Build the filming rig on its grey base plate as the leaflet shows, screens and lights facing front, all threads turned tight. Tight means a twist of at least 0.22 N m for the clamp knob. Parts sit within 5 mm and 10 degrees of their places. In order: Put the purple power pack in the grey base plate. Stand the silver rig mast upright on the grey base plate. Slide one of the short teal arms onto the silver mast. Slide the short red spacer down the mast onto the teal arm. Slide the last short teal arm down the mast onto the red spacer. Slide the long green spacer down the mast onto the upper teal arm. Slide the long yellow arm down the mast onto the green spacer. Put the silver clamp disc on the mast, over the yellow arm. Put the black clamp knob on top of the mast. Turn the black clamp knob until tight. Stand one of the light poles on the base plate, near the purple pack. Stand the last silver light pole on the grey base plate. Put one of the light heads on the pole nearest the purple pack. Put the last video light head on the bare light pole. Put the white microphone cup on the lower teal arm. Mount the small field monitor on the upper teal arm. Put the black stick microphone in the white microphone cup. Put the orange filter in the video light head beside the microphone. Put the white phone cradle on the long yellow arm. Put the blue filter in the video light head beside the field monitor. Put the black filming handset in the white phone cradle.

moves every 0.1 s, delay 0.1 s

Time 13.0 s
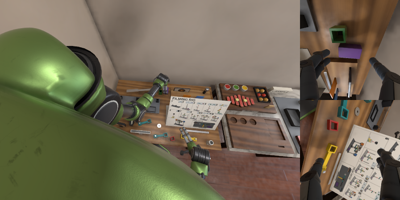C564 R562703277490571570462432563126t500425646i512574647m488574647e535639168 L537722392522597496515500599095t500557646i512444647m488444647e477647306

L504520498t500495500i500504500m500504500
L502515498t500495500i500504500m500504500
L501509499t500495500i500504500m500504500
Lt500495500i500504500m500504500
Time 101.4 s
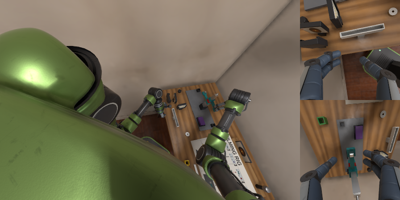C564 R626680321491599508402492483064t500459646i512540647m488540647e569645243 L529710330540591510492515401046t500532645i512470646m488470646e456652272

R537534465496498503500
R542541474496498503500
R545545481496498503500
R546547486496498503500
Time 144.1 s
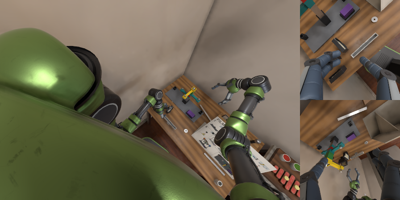C564 R619670344465593492516497401110t500436646i512563647m488562647e588628263 L529710328543590511486519403046t500532645i512470646m488470646e454652271

R457538469t500511500i500489500m500488500 L507503489511517493500
R460543468501499499500t500511500i500488500m500487500 L508504489511518493500
R464547467502498497500t500511500i500488497m500488496 L508504489511519493500
R468551466503496495500t500511495i500488492m500488491 L508503490511519493500
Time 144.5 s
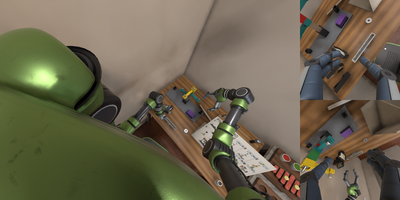C564 R603685333466594492517498401081t500449646i512548647m488547646e577640251 L533712325553584512467534412046t500532645i512470646m488470646e452651269

R471553465504495494500t500511491i500487486m500487485 L508503489512519493500
R472554465505493492500t500513485i500489487m500489488 L508503489512519493500
R472554465505493490500t500511487i500497493m500497493 L508503489511519493500
R472554465505493489500t500504493i500497496m500498497 L507503490511518493500
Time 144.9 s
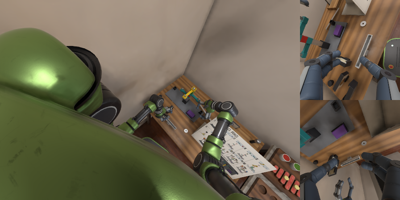C564 R593703321474597495523501403050t500464635i512532633m488531632e565648237 L536713322563577510452548427046t500532645i512470646m488470646e450651268

R473554465504493489500t500501498i500501500m500502500 L507503491510516494500
R475554465504493489500t500503500i500496498m500497498 L506503492509513495500
R478555465503493489500t500502499i500498499m500499499 L505502493507511496500
R482554467503494490500t500504498i500497499m500496498
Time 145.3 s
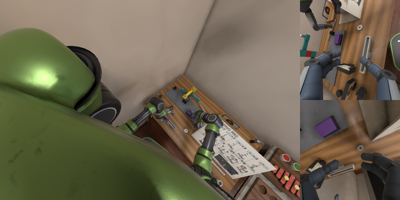C564 R585722310488599498531502405045t500468631i512531631m488531631e555651223 L539714319569572506443560443046t500532645i512470646m488470646e448650267

R487551469502495491500t500500499i500500499m500500501
R493543474501496493500i500501500m500500501
R496533480501497495500i500501500m500501501
R498521487
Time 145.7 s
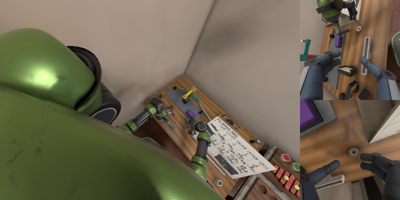C564 R581739300498600500537500407043t500470629i512530630m488530631e550652214 L539714318571571505442562447046t500532645i512470646m488470646e448650267

R499512492500499498500
hold
hold
hold
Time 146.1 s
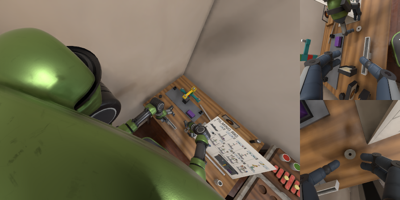C564 R581744298500600500538500408044t500469629i512530630m488530631e549652213 L539714318571571505442562447046t500532645i512470646m488470646e447650267

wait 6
R499509499
R499519499
R499524499
R499523499499500499500
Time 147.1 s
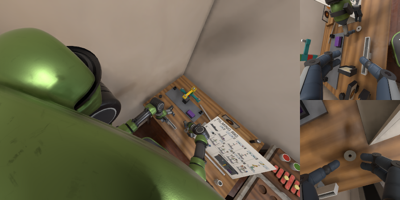C564 R581748298500600500538500408044t500469629i512530630m488530631e550652214 L539714318571571505442562447046t500532645i512470646m488470646e448650267

R499518499
R499513499
R499508499
hold
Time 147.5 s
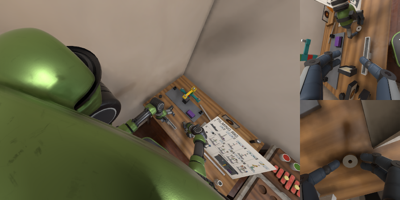C564 R581754297501600499539498408044t500469629i512530630m488530631e552652218 L539714318571571505442562447046t500532645i512470646m488470646e447650267

hold
hold
Rt500503501i500496501m500496500
Rt500504501i500495501m500495500
Ri500495500m500495500
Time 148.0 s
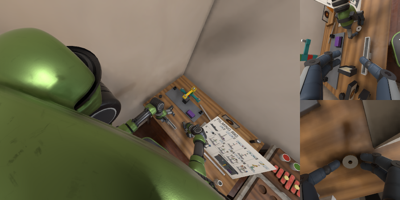C564 R581754298501600499539499408042t500470629i512530631m488529631e552652218 L539714318571571505442562447046t500532645i512470646m488470646e448650267

R500501498t500505500i500494500m500495500
Rt500505500i500494500m500495500
Rt500505500i500495500m500495500
Rt500505500i500495500m500495500
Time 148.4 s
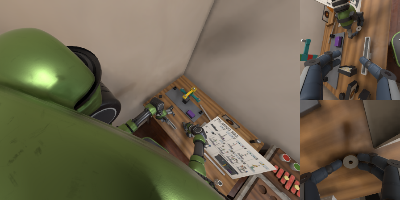C564 R581754298501600499539499408031t500475629i512523631m488523631e552652218 L539714318571571505442562447046t500532645i512470646m488470646e448650267

Rt500500501i500497500m500495500
Rt500503499i500497499m500498499
Rt500509495i500493496m500494496
Rt500516491i500488494m500490494
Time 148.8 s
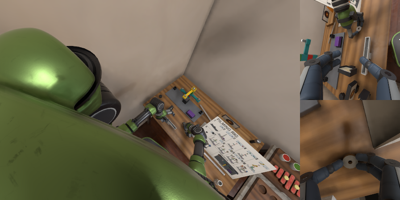C564 R581754298501600499539499408026t500477629i512520631m488520631e552652218 L539714318571571505442562447046t500532645i512470646m488470646e448650267

Rt500517490i500487493m500488494
Rm500487494
Rt500512495i500486493
hold
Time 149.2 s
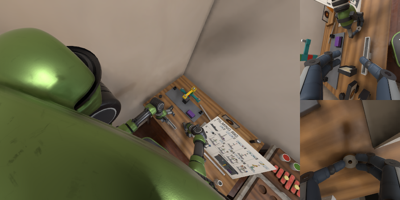C564 R581754298501600499539499408021t500482626i512520631m488519630e552652218 L539714318571571505442562447046t500532645i512470646m488470646e448650267

hold
hold
hold
hold
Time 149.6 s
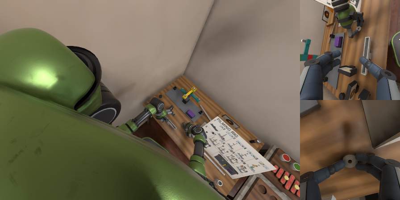C564 R581754298501600499539499408021t500481626i512519630m488519630e552652218 L539714318571571505442562447046t500532645i512470646m488470646e448650267

hold
hold
R499500499
R499498499
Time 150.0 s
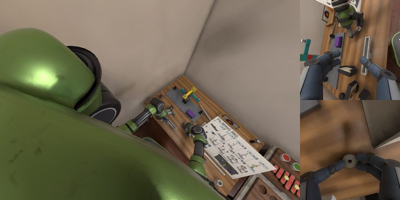C564 R581754298501600499539499408021t500481627i512519630m488518630e552652218 L540714318571571505442562447046t500532645i512470646m488470646e448650267

R499495499
R500491499 L499499499500501500500
R500485499 L499500498502504499500
R500480499 L499500498504508499500
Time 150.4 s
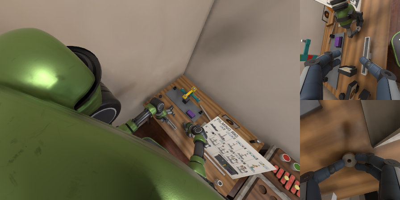C564 R580752297501600499539499408020t500480628i512518630m488517630e551652217 L539714318571571504442562447046t500532645i512470646m488470646e447650267

R499473501t500515493i500486493m500490495 L500501498507512499500
R500465505500499500500 L500501498509515499500
R500457511500498501500i500482491m500496499 L501501498510517498500
R501451517500496501500i500480489 L500501497510519498500
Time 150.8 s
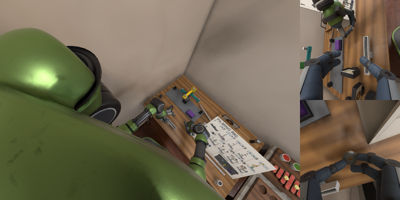C564 R581743299501600499539499408013t500484627i512521632m488507625e550652214 L540714318572569500436566462046t500532645i512470646m488470646e448650267

R501446524501495501500 L500501497511520498500
R502444530501494501500 L500501497511521499500
R501443534501493501500 L500501497512521499500
R502443537500492501500 L501501497512520499500
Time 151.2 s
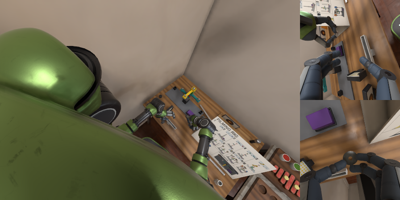C564 R581724307500600500545500411012t500484627i512521632m488505625e550652215 L540715317572568491431571487046t500532645i512470646m488470646e448650268

R502445539500491501500t500512495i500478488m500499501 L501501497511520498500
R502447542500491501500 L501501497511520498500
R502449544501490501500 L500501498511520498500
R502450547501490500500t500514493m500498500 L500501497511520498500
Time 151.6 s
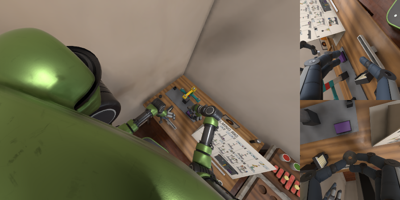C564 R582706321499600500554501416012t500483629i512521632m488505625e555651226 L540715316571568482433573513046t500532645i512470646m488470646e447650268

R502451548501489500500 L500501497511521498500
R502452548500489500500 L501501497512521498500
R503454549500489500500t500515492i500477488 L501501497512520498500
R503456550500489500500 L501501497511520499500
